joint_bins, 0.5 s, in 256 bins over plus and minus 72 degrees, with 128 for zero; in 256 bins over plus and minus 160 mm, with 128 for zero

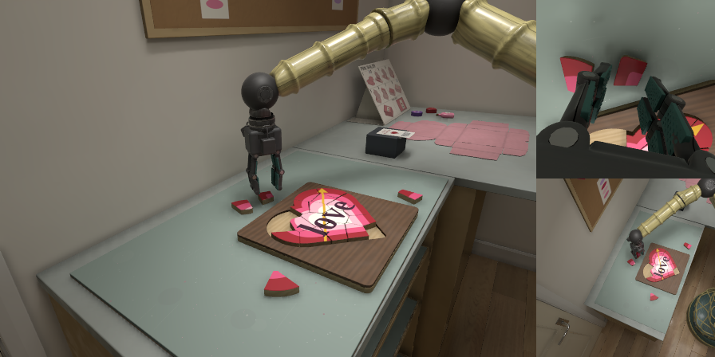R joints 122 26 50 90 121 69 89, 817 -115 66, -1 -1 -100, -66 -75 1, 46. Torso joints 521. Camera 409 546 417, 47 -78 -40, -86 -50 -4

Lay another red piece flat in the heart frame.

127 129 127 126 128 126 132 105 128
